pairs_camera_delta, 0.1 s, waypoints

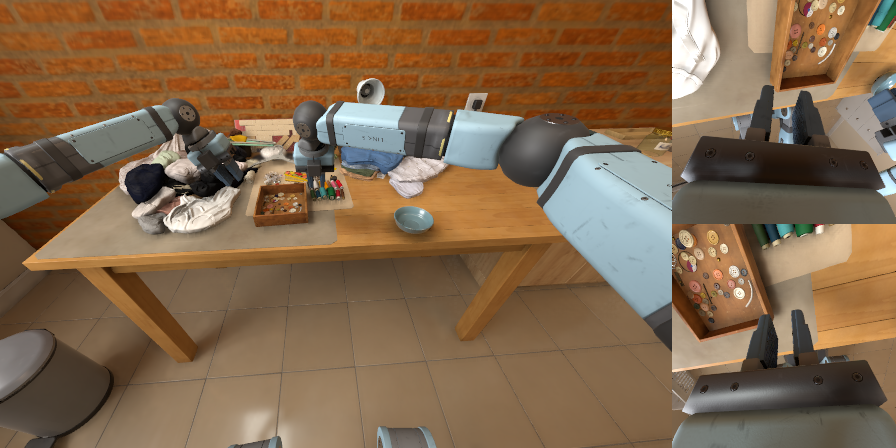R -52 -121 646, 0 56 83, 100 -2 1, 19. L -281 -129 650, 42 67 62, 90 -39 -20, 24. Camera 454, 0 -77 -64

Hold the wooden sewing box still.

R: position x=-87 y=+11 z=+30 rotation rx=+5.4 ry=+0.7 rz=+0.6 grip=-10 | L: position x=+17 y=-11 z=+60 rotation rx=+0.8 ry=+4.2 rz=-6.3
